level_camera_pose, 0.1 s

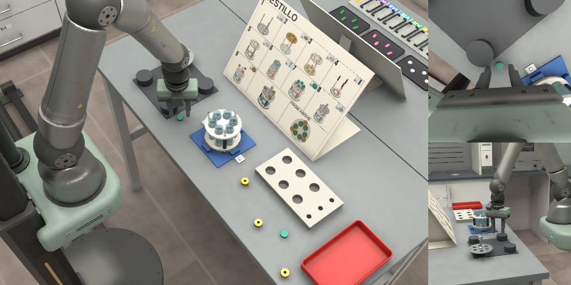R -103 1122 923, 0 100 0, 100 0 2, 38. Base. Camera 2004, 0 81 59, 100 0 0
R474781481500600500600500502038 B500500500

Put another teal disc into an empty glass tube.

R474783481500600500600500503038
